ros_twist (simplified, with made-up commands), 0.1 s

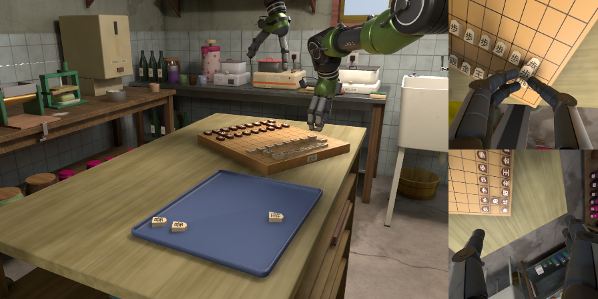R 745 -200 250, 26 0 -96, 96 -11 26, 126, tips 0 -75 146, 12 74 147, -12 74 147. L 503 -95 74, 7 20 -98, -1 -98 -20, 12, tips 0 15 145, 12 -16 147, -12 -11 146. Base. Camera 81 911 349, 58 -75 -31, -79 -61 -1

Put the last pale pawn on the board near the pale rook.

right_twist: {linear: {x: 0.000, y: 0.000, z: 0.000}, angular: {x: 0.00, y: 0.00, z: 0.00}}
right_gripper: {position: 0.126}
right_thumb: {thumb_x: 0.000, thumb_y: 0.000, thumb_z: 0.000}
right_index: {index_x: 0.000, index_y: 0.000, index_z: 0.000}
right_middle: {middle_x: 0.000, middle_y: 0.000, middle_z: 0.000}
left_twist: {linear: {x: -0.007, y: -0.079, z: -0.045}, angular: {x: 0.06, y: -0.04, z: 0.00}}
left_gripper: {position: 0.000}
left_thumb: {thumb_x: 0.000, thumb_y: 0.000, thumb_z: 0.000}
left_index: {index_x: 0.000, index_y: 0.000, index_z: 0.000}
left_middle: {middle_x: 0.000, middle_y: 0.000, middle_z: 0.000}
cmd_vel: {linear: {x: 0.000, y: 0.000}, angular: {z: 0.00}}
